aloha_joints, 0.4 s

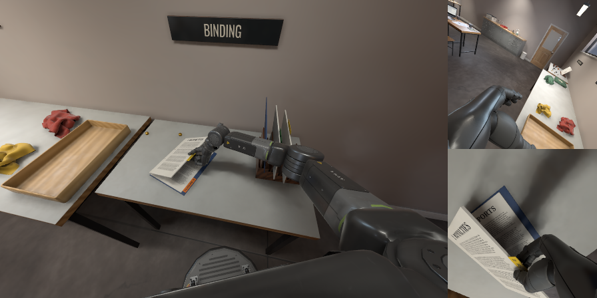R joints 61 15 -76 68 -103 55 -21, 554 64 897, 34 87 -35, -19 -30 -94, 0, tips 17 38 124, 25 52 124, 6 51 124, -9 40 61, -20 38 54. L joints 51 130 -1 139 -97 100 -24, 233 468 1393, 84 28 -47, 34 -94 6, 96, tips 15 12 123, 21 -106 124, 4 -106 125, -13 -107 122, -28 -104 102. Torso joints 374. Base. Head -10 48. Camera 65 -11 1465, 66 -12 -74, -17 -98 0
[0.896, 2.265, -0.017, 2.433, -1.697, 1.739, -0.411, 1.00, 0.015, 0.012, 0.123, 0.021, -0.106, 0.124, 0.004, -0.106, 0.125, -0.013, -0.107, 0.122, -0.028, -0.104, 0.102, 1.058, 0.270, -1.325, 1.190, -1.802, 0.951, -0.365, 0.00, 0.017, 0.038, 0.124, 0.025, 0.052, 0.124, 0.006, 0.051, 0.124, -0.009, 0.040, 0.061, -0.020, 0.038, 0.054, 0.374, 0.000, 0.000, 0.000, -0.175, 0.837]

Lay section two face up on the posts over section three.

[0.896, 2.265, -0.016, 2.430, -1.696, 1.739, -0.415, 1.00, 0.015, 0.012, 0.123, 0.021, -0.106, 0.124, 0.004, -0.106, 0.125, -0.013, -0.107, 0.122, -0.028, -0.104, 0.102, 0.891, 0.205, -1.022, 1.197, -2.024, 1.123, -0.431, 0.00, 0.021, 0.076, 0.102, 0.019, 0.034, 0.115, 0.004, 0.034, 0.113, -0.010, 0.040, 0.061, -0.020, 0.038, 0.054, 0.373, 0.000, 0.000, 0.000, -0.174, 0.837]
